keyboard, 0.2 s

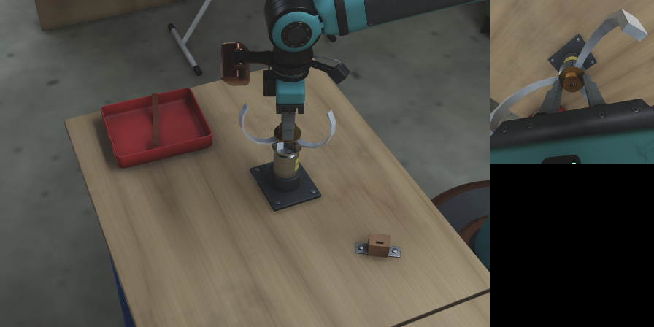R 74 835 951, 0 100 0, -2 0 -100, 39. Camera 988, 0 70 71, 100 0 0

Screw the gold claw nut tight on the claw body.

> r1 q20
